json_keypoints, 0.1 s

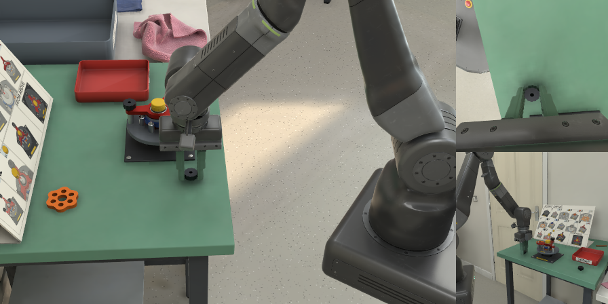R 451 132 861, 0 0 -100, 81 58 0, 24. Base. Camera -81 912 1705, 38 -66 -64, -85 -52 3
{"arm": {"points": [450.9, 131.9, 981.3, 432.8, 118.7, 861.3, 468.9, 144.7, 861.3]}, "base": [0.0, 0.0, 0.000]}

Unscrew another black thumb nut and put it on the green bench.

{"arm": {"points": [451.2, 132.5, 975.8, 427.1, 115.0, 855.8, 475.4, 149.6, 855.7]}, "base": [-0.1, 0.0, 0.000]}
